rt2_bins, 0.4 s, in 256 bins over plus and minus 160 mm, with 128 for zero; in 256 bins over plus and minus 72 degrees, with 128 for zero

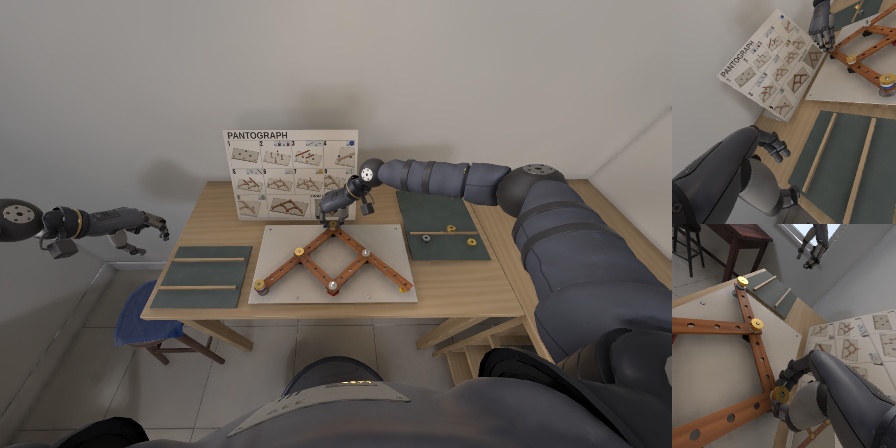R 554 -67 71, -1 -1 -100, 17 99 -1, 17, tips 16 31 124, 23 63 125, 6 64 124, -10 40 60, -21 39 55. L 501 412 151, 0 0 -100, -74 68 0, 41, tips 15 -19 124, 24 -75 125, 6 -75 125, -10 -40 65, -21 -39 59. Base. Head -9 53. Camera 124 -11 640, 60 -9 -80, -15 -99 0

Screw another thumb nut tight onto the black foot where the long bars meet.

0 127 127 128 128 128 89 248 128 128 128 128 128 128 128 128 128 128 128 127 128 129 127 129 128 128 128 128 128 145 128 128 128 128 128 128 128 128 128 128 128 128 128 128 128 128 128 128 128 128
